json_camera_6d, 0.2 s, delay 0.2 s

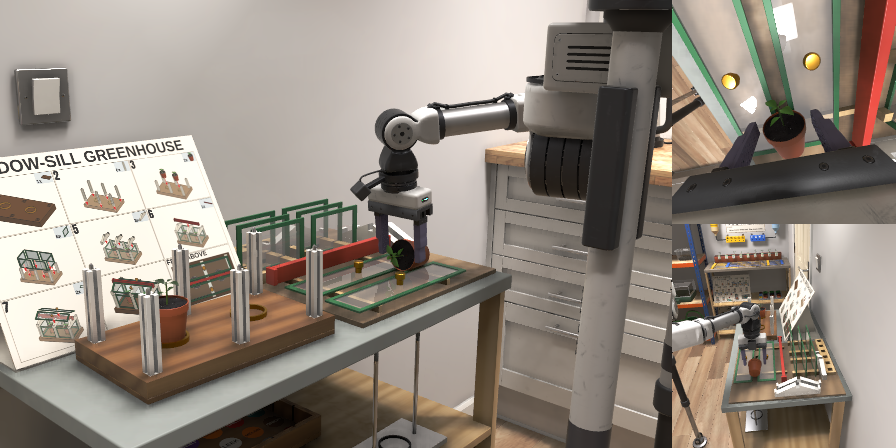R 119 49 1376, 7 94 32, -73 -18 66, 72. Base. Camera 446, 1 -97 -25
{"arm": {"position": [0.119, 0.049, 1.376], "rotation": [-0.679, 0.280, -0.679, -0.731, -0.176, 0.659], "gripper": 0.072}, "base": [0.000, 0.000, 0.000]}

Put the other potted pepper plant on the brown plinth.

{"arm": {"position": [0.121, 0.047, 1.379], "rotation": [-0.627, 0.554, -0.547, -0.731, -0.178, 0.658], "gripper": 0.072}, "base": [0.000, 0.000, 0.000]}
